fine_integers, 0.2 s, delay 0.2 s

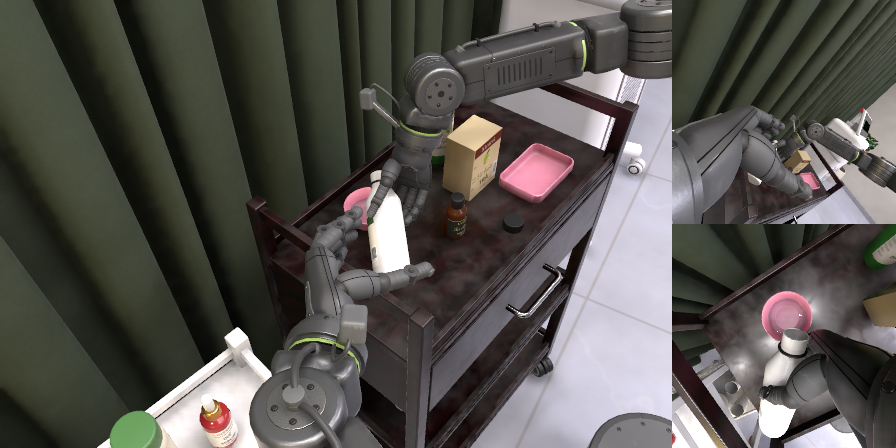R 616 33 807, -2 85 -53, 17 -52 -84, 37, tips 21 12 105, 18 61 105, 4 62 110, -10 60 102, -24 51 92. L 489 226 1013, -26 -95 -18, -97 26 -1, 80, tips 13 7 104, 18 -86 105, 4 -86 105, -11 -86 102, -23 -84 88. Camera 296 541 1440, 42 -53 -73, -83 -55 -8
61589,3293,80723,-21185,-1947,-760,3665,2067,1239,10458,1812,6114,10500,353,6214,10967,-1038,6049,10170,-2354,5079,9181,48925,22646,101283,11211,-14718,9432,7988,1292,663,10416,1760,-8601,10527,352,-8568,10523,-1068,-8623,10207,-2320,-8392,8794

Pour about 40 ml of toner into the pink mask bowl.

61655,3242,81018,-21355,-2085,-967,2151,1867,5839,8558,1712,4014,9900,375,3341,9778,-984,5559,10061,-2352,5074,9182,48927,22639,101286,11213,-14720,9431,7999,1312,736,10482,1765,-8613,10557,357,-8585,10522,-1059,-8572,10198,-2305,-8527,8688
